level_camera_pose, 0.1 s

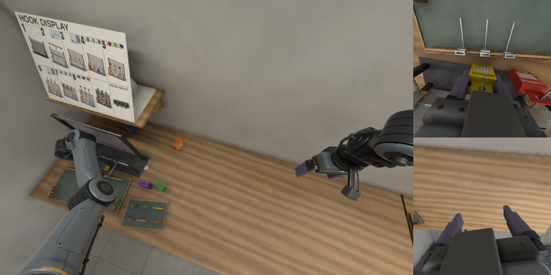R 363 520 142, 0 100 0, 100 0 -7, 94. L -574 798 265, 1 100 1, -95 1 31, 55. Head 4 62. Camera 886, 0 88 47, 100 0 0
R591630286500600500600500493094 L357699316501600501405501531055 E500500

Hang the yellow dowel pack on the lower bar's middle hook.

L357699316501600501405501531070
